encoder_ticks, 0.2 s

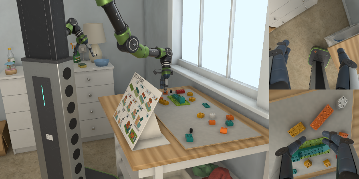R joints 21 22 57 -26 -103 -56, 496 -412 94, 3 12 -99, 84 53 9, 44, tips 0 -31 146, 12 30 147, -12 30 146. L joints 8 -2 122 37 -104 103, 475 221 306, 19 10 -98, 19 -98 -6, 126, tips 0 75 145, 12 -74 147, -12 -74 147. Torso joints 782. Base. Camera -1102 -1009 634, 85 44 -30, 45 -89 -4
2288,2294,2693,1757,881,1415,44,0,-31,146,12,30,147,-12,30,146,2141,2029,3439,2473,865,3219,126,0,75,145,12,-74,147,-12,-74,147,782,0,0,2048

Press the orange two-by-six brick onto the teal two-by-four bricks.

2257,2283,2688,1931,796,1809,44,0,-31,146,12,30,147,-12,29,147,2141,2029,3439,2473,865,3219,126,0,75,145,12,-74,147,-12,-74,147,782,0,0,2048
